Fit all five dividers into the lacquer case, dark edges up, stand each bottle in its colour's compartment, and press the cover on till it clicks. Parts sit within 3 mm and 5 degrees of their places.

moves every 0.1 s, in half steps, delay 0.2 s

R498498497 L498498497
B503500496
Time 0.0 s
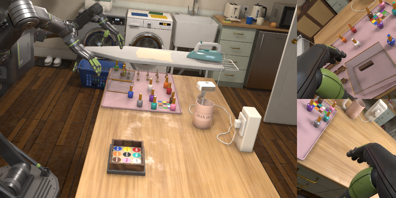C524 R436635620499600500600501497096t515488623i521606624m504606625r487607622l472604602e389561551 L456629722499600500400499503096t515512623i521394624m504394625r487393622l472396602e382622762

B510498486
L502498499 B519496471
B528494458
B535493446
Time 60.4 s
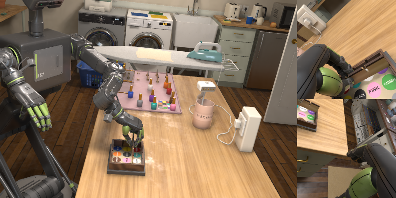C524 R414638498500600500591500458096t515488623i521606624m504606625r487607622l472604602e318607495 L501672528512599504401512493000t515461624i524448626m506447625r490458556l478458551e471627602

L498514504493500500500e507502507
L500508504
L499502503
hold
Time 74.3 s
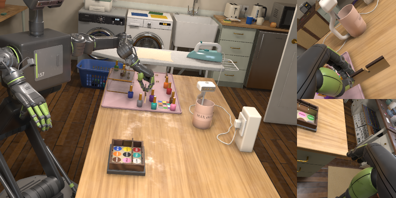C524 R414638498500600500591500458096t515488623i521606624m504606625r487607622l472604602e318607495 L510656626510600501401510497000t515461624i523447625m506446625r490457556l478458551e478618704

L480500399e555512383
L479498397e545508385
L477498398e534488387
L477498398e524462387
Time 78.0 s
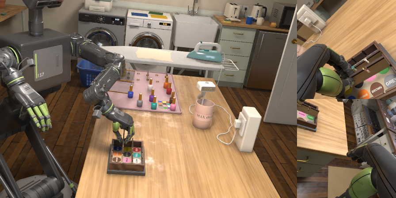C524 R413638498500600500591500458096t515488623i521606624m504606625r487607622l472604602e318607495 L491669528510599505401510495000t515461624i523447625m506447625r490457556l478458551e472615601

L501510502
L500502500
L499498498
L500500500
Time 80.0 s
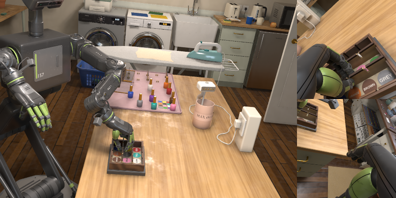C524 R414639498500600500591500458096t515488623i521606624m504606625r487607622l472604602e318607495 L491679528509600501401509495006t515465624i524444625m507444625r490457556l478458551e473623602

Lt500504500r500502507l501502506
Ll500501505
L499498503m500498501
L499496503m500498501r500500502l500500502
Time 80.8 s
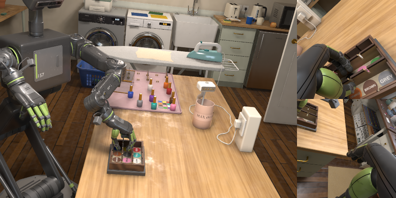C524 R414639498500600500591500458096t515488623i521606624m504606625r487607622l472604602e318607495 L492675528510599501401510495021t515471624i524436625m507435625r490459565l478461559e473622603

L515454564
L523468590e554484577
L526480602e555484588
L526488602
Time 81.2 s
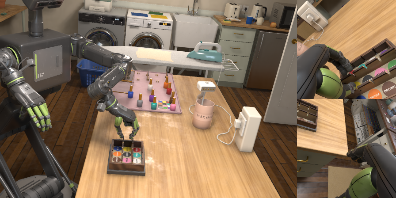C524 R413638498501600500591500458096t515488623i521606624m504606625r487607622l472604602e318607495 L495666541510599500401510495021t515471624i524435625m507435625r490459566l478461560e483618615

L524494604501500502500
L523492602
L524498604
L525498605e520494604
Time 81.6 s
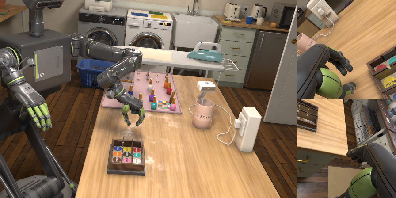C524 R413638498501600500591500458096t515488623i521606624m504606625r487607622l472604602e318608495 L501664566510600500401510495021t515471624i524435625m507435625r490459566l478461560e492617636

L525498605501500502500e511490602
L524500604e504496605
L522500605e496496608
L521498603
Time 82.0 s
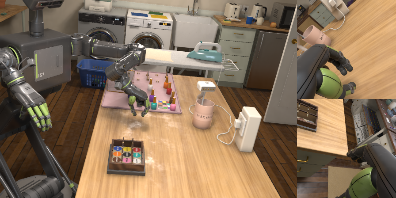C524 R414638498501600500591500458096t515488623i521606624m504606625r487607622l472604602e318608495 L506665589509600500401509495021t515471624i524435625m507435625r490459566l478461560e494616659

L520500604501502502500
L520498604
L518500605
L518500605
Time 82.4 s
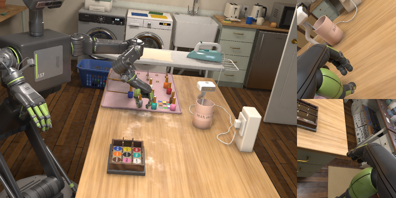C524 R414638498501600500591500458096t515488623i521606624m504606625r487607622l472604602e318608495 L510665609509600500400509496021t515471624i524435625m507435625r490459566l478461560e489616684

L517498603
L515498604
L512498604
L511498605
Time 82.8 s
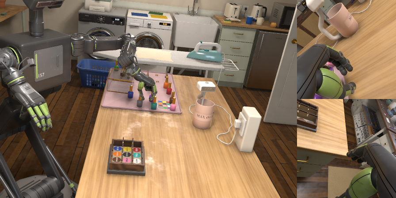C524 R414638498500600500591500458096t515488623i521606624m504606625r487607622l472604602e318608495 L514665635509600500400509496021t515471624i524435625m507435625r490459566l478461560e476616707

L510498603
L510498603
L510500603
Re499500498 L510500603e406498546
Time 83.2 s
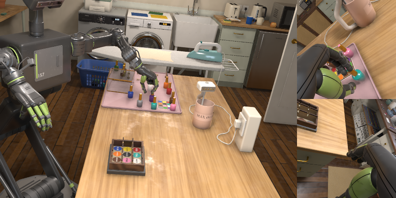C524 R413638498501600500591500458096t515488623i521606624m504606625r487607622l472604602e318608495 L517665658509600501400509496021t515471624i524435625m507435625r490459566l478461560e456614724

L507498603500502500500
L507498603
L505500604500500500500
L504500602
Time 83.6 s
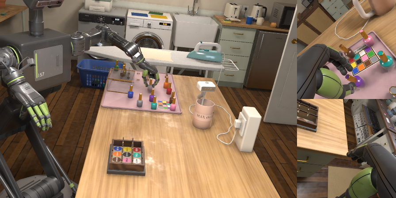C524 R413638498501600500591500458096t515488623i521606624m504606625r487607622l472604602e318608495 L518665678508600500400508497021t515471624i524435625m507435625r490459566l478461560e436613733

L502498603e434496512
L502498603e445500507
L502498603e451500505
L501498602
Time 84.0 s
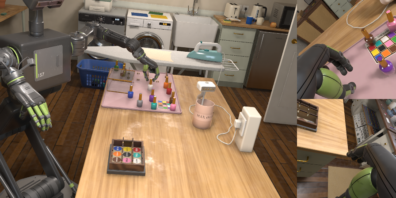C524 R413638499501600500591500458096t515488623i521606624m504606625r487607622l472604602e318608495 L518665702508600500400508497021t515471624i524435625m507435625r490459566l478461560e422612735

L500500603
L498500604
L498500604e481510500
L497502602e488520500
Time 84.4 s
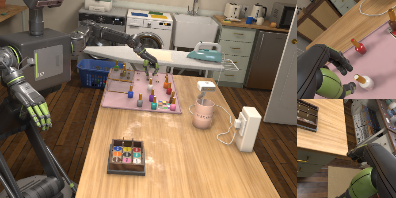C524 R413638499501600500591500458096t515488623i521606624m504606625r487607622l472604602e318608495 L518665725508600500400508497021t515471624i524435625m507435625r490459566l478461560e415610736

L497504602500502500500
L498506604
L499510601
L498514599
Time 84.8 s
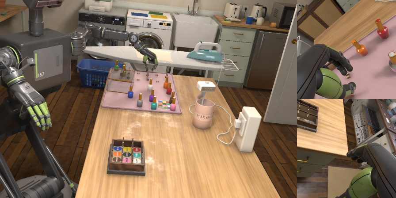C524 R413638499501600500591499458096t515488623i521606624m504606625r487607622l472604602e318608495 L517666751508600499400508498021t515471624i524435625m507435625r490459566l478461560e415615736

L497524588
L496530572
L501528545
L500524519
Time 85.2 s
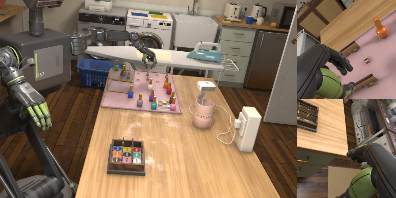C524 R413638499501600500591499458096t515488623i521606624m504606625r487607622l472604602e318608495 L516672769508600499400508498021t515471624i524435625m507435625r490459566l478461560e422621735

L500514504
hold
hold
hold
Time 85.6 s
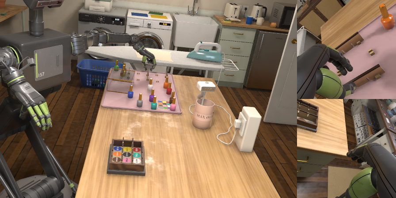C524 R413638499501600500591500458096t515488623i521606624m504606625r487607622l472604602e318608495 L516675771508600499400508498021t515471624i524435625m507435625r490459566l478461560e424623735

hold
hold
L500496493
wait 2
L500500496
L501510494502502499500
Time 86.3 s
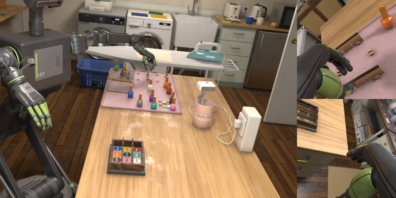C524 R413638499501600500591500458096t515488623i521606624m504606625r487607622l472604602e318608495 L516675770508600499400508498021t515471624i524435625m507435625r490459566l478461560e424623735

L502518496m500501500
L502522496503502501500t501495499i500501500m500503499r500500499
L502522496t500498500i500502500m500502500r500501500
L501514497t501496499i500501500m500502499
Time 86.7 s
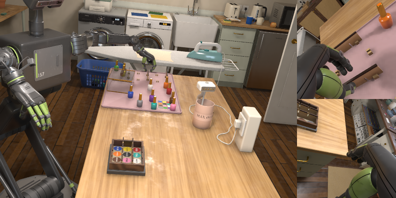C524 R413638499501600500591500458096t515488623i521606624m504606625r487607622l472604602e318608495 L516679770508600500400508499020t515471624i524435625m507436625r490459566l478461560e424625735

Lt500501500i500501500m500500501r500500501
Lt500498500i500501500m500502500r500499500
Lt500498501i500504500m500504500
Lm500505500
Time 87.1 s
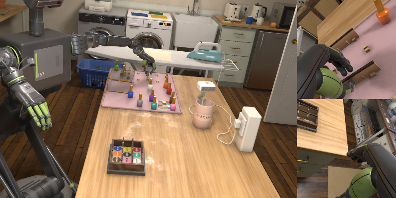C524 R413638499501600500591500458096t515488623i521606624m504606625r487607622l472604602e318608495 L516681770508600501400508499016t515468624i524437625m507437625r490460566l478461560e424625734

Lt500497500i500504500m500505500
Lt500496500i500504500m500505500r500501500
Lt500495500i500504500m500505500
Li500504500m500505500
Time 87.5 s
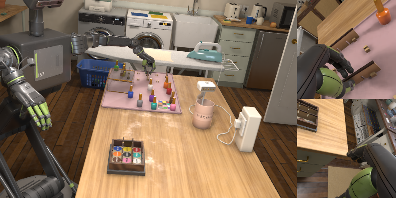C524 R413638499501600500591500458096t515488623i521606624m504606625r487607622l472604602e318608495 L516681770508600501400508499009t515465624i524441625m507443625r490459566l478461560e424625734

Lt500496500i500505500m500505500
Lt500500499i500505500m500500499
Lt500498499m500502499
Lt500493498i499501499m499504498
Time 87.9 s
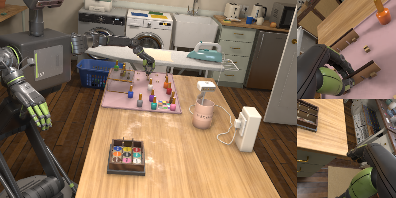C524 R413638499501600500591500458096t515488623i521606624m504606625r487607622l472604602e318608495 L516681770508600501400508499002t515463625i524446626m507447626r490460566l478461560e424625734

Lt501488497i499501499m499506498r500500498l501500498
Lt501486496i499503498m499506498r500500497
L501496497m500506497l501499497
L501492497i499505498m500507497r500500497l501500497
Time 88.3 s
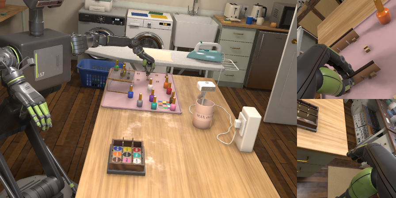C524 R413638499501600500591500458096t515488623i521606624m504606625r487607622l472604602e318608495 L516681770508600501400508499000t515462624i523446625m506447626r490460565l479461559e424625734

L501486497m499508496r500500497
L501478497r500500497l500500498
L499472498
L499472498r500500497l500500498
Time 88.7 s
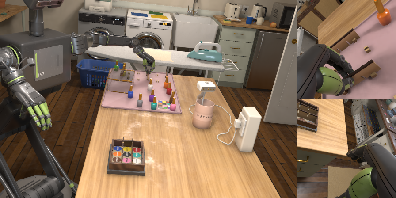C524 R413638499501600500591500458096t515488623i521606624m504606625r487607622l472604602e318608495 L516679770508600501400508499000t515461624i524446625m506447626r491460561l480461555e424624735

L501474497
Lm500506497l500499498
L501494497r499499498l500499498
hold
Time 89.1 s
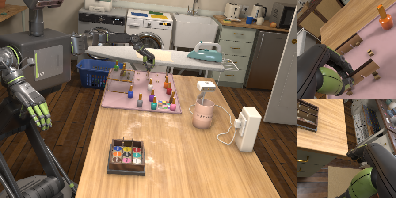C524 R413638499501600500591500458096t515488623i521606624m504606625r487607622l472604602e318608495 L516674770508600501400508499000t515461624i523446625m506448626r491460558l479461553e424622735

hold
L501484497r500498499l500499499
L499468491500502500500
L496452472500506500500
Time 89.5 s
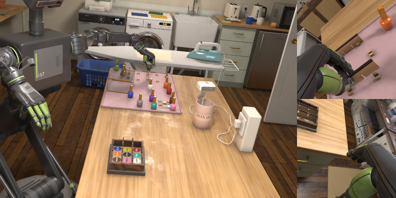C524 R413638499501600500591500458096t515488623i521606624m504606625r487607622l472604602e318608495 L516673770508600501400508499000t515461624i523446625m506447626r490459557l479459551e424622735

L495440448500508500500
L494442425500512500500
L491454406500518500500
L490468397500520500500
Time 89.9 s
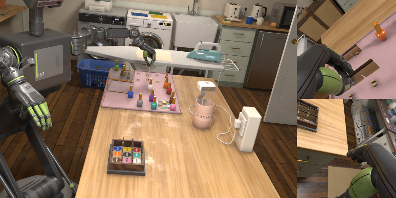C524 R413638499501600500591500458096t515488623i521606624m504606625r487607622l472604602e318608495 L515662759508600501400508506000t515461624i523446625m506447626r490458556l478459551e418617736

L491478394500520500500
L491486391500520500500
L490490389500522500500
L490494392500522500500
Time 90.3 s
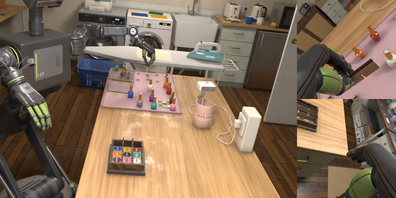C524 R413638499500600500591500458096t515488623i521606624m504606625r487607622l472604602e318608495 L513657736508600500403508521000t515461624i523446625m506447626r490458556l478459551e412614736

L491498391500520500500e503498501
L491498391500520500500e507502500
L491498391498522501500
L491498391498522501500
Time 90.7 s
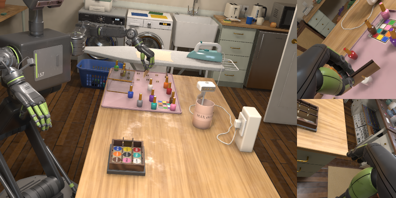C524 R413638499500600500591500458096t515488623i521606624m504606625r487607622l472604602e318608495 L511656710509600500408508538000t515461624i523446625m506447626r490458556l478459551e412613736

L491498394500520500500
L491498394502520499500
L490498392500520500500e544502498
L491500391500520500500
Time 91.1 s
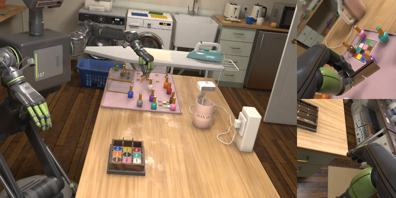C524 R413638499501600500591500458096t515488623i521606624m504606625r487607622l472604602e318608495 L509656689509600499414508550000t515461624i523446625m506447626r490458556l478459551e418611736

L491500391500520500500
L491498394500522500500
L491498394500522500500
L491498394500520500500
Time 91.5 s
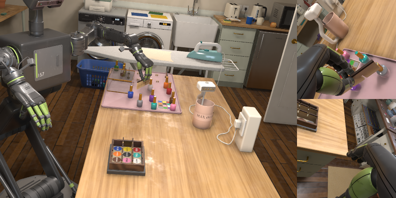C524 R413638498501600500591500458096t515488623i521606624m504606625r487607622l472604602e318608495 L507656665508600498423508563000t515461624i523446625m506447626r490458556l478459551e431611734

L490498392499520498500
L490498392499520498500
L489498395500520500500
L489498395500520500500
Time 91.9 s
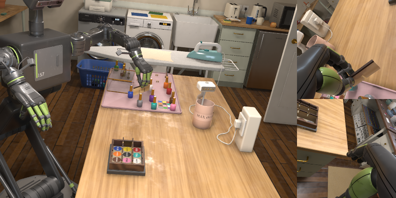C524 R413638498500600500591500458096t515488623i521606624m504606625r487607622l472604602e318608495 L506656641508600497434508575000t515461624i523446625m506447626r490458556l478459551e450612728

L489498395502520499500
L491498394501520497500
L491498394499520498500t500489496r500499500e581506423
L489498395500520500500e574502416
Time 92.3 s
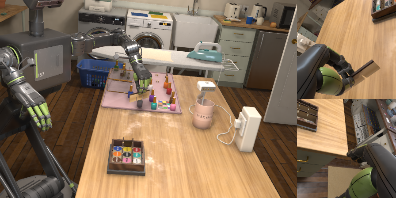C524 R414638498500600500591500458096t515488623i521606624m504606625r487607622l472604602e318608495 L503656614508600496448508585000t515461624i523446625m506447626r490458556l478459551e470615714

L489496395499520498500e567500412
L489498395499520498500
L489496395499522498500
L488496396499522498500
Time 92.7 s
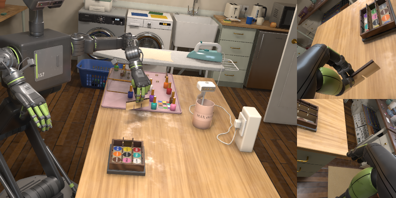C524 R414639498500600500591500458096t515488623i521606624m504606625r487607622l472604602e318608495 L502656594508600495460508591000t515461624i523446625m506448626r490457556l478459551e485615694

L488498396499520498500
L489498395499520498500
L490498397499520498500
L489500398499520498500
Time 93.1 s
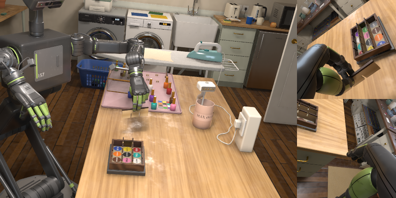C524 R414638498500600500591500458096t515488623i521606624m504606625r487607622l472604602e318608495 L499656567507600494477507597000t515461624i523446625m506448626r490457556l478459551e493616672

L489502398499520498500e504500400
L490506399499520498500e497500400
L491510401499518498500e490502399
L492520407499518498500
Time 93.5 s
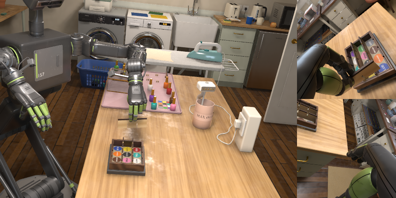C524 R414639498500600500591500458096t515488623i521606624m504606625r487607622l472604602e318608495 L497658543507600494493507600000t515461624i523446625m506448626r490457556l478459551e494616649

L493524423499514498500
L496526453499508498500
L500522481497504499500
L502512496497502499500
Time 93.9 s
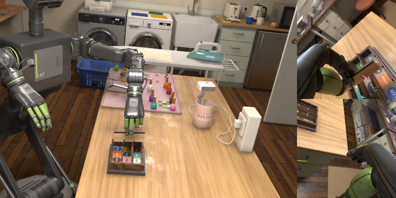C524 R413639498500600500591500458096t515488623i521606624m504606625r487607622l472604602e318608495 L496663528507600494502506600000t515461624i523446625m506448626r490457556l478459551e490619632

L501504502
hold
hold
hold
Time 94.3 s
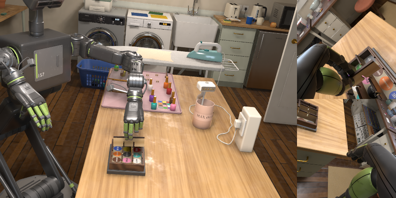C524 R414638498500600500591500458096t515488623i521606624m504606625r487607622l472604602e318608495 L496665528507600493503507600000t515461624i523446625m506448626r490457556l478459551e490621631

hold
L499496506
L498496508
L498498508
hold
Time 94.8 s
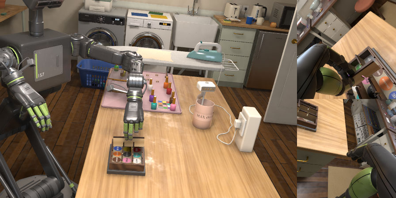C524 R413639498500600500591500458096t515488623i521606624m504606625r487607622l472604602e318608495 L496664528507599493503507600000t515461624i523446625m506448626r490457556l478459551e490621632

hold
L501498502
L502502496
L502506492501500502500
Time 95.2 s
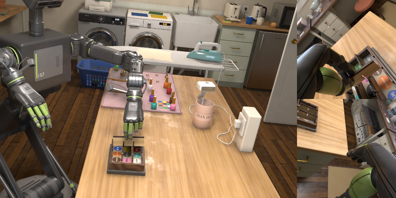C524 R413639498500600500591500458096t515488623i521606624m504606625r487607622l472604602e318608495 L496665529507599493502507600000t515461624i523446625m506448626r490457556l478459551e490621632

L498506494
L499504498
L499510503
L500514504
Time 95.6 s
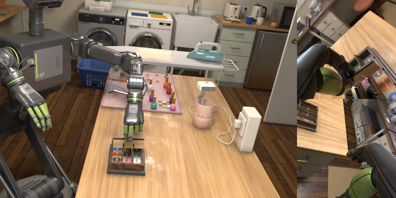C524 R413639498500600500591500458096t515488623i521606624m504606625r487607622l472604602e318608495 L496667527506600493502507600000t515461624i523446625m506448626r490457556l478459551e490622630

L500510504
L499502503
hold
hold
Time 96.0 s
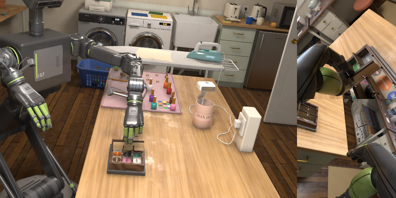C524 R413638498500600500591500458096t515488623i521606624m504606625r487607622l472604602e318608495 L496669527506600493502507600000t515461624i523446625m506448626r490457556l478459551e489623630

hold
L497500502502500499500
L496504500
L498508501
L499508503
L497504502499500498500
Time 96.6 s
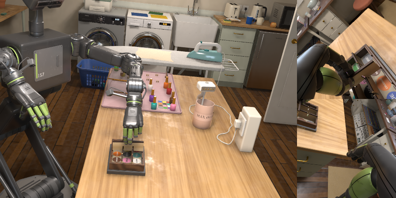C524 R413638498500600500591500458096t515488623i521606624m504606625r487607622l472604602e318608495 L496670527507600494502506600000t515461624i523446625m506447626r490457556l478459551e489623629

hold
L495498503
L495500503
L499504503499500503500
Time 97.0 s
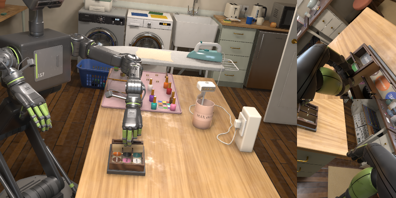C524 R413638498500600500591500458096t515488623i521606624m504606625r487607622l472604602e318608495 L495671527507600494503506600000t515461624i523446625m506447626r490457556l478459551e489624629

L502508503500500507500
L504510502500500507500
L504510502499500506500
hold
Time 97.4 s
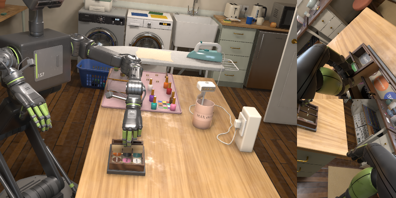C524 R414638498500600500591500458096t515488623i521606624m504606625r487607622l472604602e318608495 L495672527504600494502506600000t515461624i523446625m506448626r490457556l478459551e489625629

L499500503
hold
hold
L501506502
L501514502
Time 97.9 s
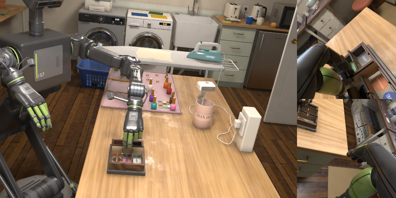C524 R413638498500600500591500458096t515488623i521606624m504606625r487607622l472604602e318608495 L496674527502600494502506600000t515461624i523446625m506448626r490457556l478459551e489626629

L501518502
L501518502t499491498i499504499m500505498
L499512503t500497499i500501499m500501499
L498502501500500500500t500501500i500499500m500499500
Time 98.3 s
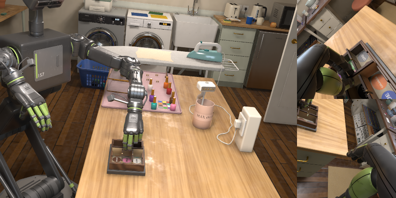C524 R413638498501600500591500458096t515488623i521606624m504606625r487607622l472604602e318608495 L496678527502600494502506600000t515462625i523447625m506448626r490457556l478459551e488628629

L499502503t500503499i500496500m500496500
Lt500504499i500494500m500494500
Lt500509499i500491500m500488500r500501502l500500503
L499496503t500507500m500491500r500502506l500501503
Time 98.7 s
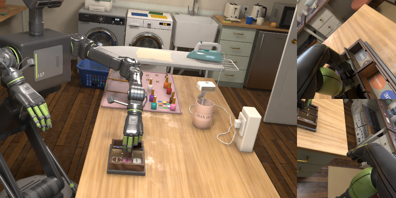C524 R414639498500600500591500458096t515488623i521606624m504606625r487607622l472604602e318608495 L496679527502600494502506600006t515465624i523444625m507445625r490457556l478459551e488629629

Lt500504501r500501504l501502506
L499494503r500501503l500501504
L499484503t500499500i500499500r500500502l500500503
L500468504l500500502
